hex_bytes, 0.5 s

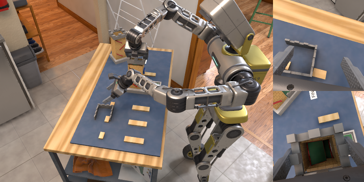R 2 757 1077, 8 88 46, 99 0 -17, 98. L -165 882 896, -71 70 7, 11 1 99, 95. Base. Camera 1001, 0 69 72, 100 0 0

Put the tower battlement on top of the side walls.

7977D58B180080080033E800800800800800800235800800800
